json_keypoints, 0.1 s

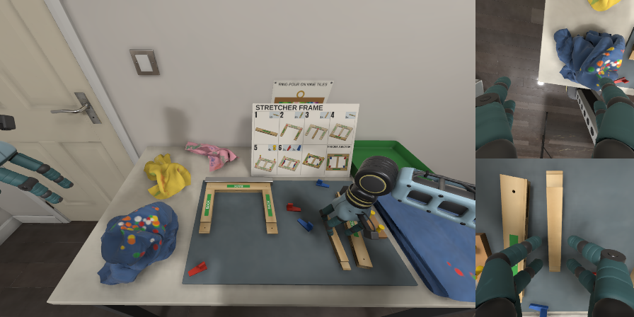R 346 -342 861, 0 1 -100, 14 99 1, 33, tips 18 -25 131, 19 25 131, -19 24 131, -19 -25 131. L 399 372 1082, 0 0 -100, 0 -100 0, 112, tips 19 66 131, 19 -66 131, -19 -66 131, -19 66 131. Base. Camera 136 -12 1358, 74 -11 -66, -14 -99 0
{"right": {"points": [346.8, -343.3, 980.8, 342.6, -368.7, 860.6, 350.1, -316.2, 860.9], "thumb": [18.4, -24.6, 130.9], "index": [18.6, 24.6, 130.9], "middle": [-18.6, 24.4, 130.8], "ring": [-18.6, -25.1, 130.9]}, "left": {"points": [399.5, 371.7, 1202.5, 399.2, 305.8, 1082.5, 399.2, 437.5, 1082.5], "thumb": [18.6, 66.1, 131.0], "index": [18.6, -66.1, 131.0], "middle": [-18.6, -66.1, 131.0], "ring": [-18.6, 66.1, 131.0]}, "base": [0.0, 0.0, 0.000]}

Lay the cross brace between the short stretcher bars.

{"right": {"points": [346.0, -342.0, 974.3, 342.3, -368.8, 854.4, 350.3, -315.9, 854.3], "thumb": [18.4, -24.8, 131.0], "index": [18.6, 25.0, 131.0], "middle": [-18.6, 24.8, 130.9], "ring": [-18.6, -25.4, 130.7]}, "left": {"points": [399.7, 371.7, 1202.4, 399.4, 305.8, 1082.4, 399.4, 437.5, 1082.4]}}
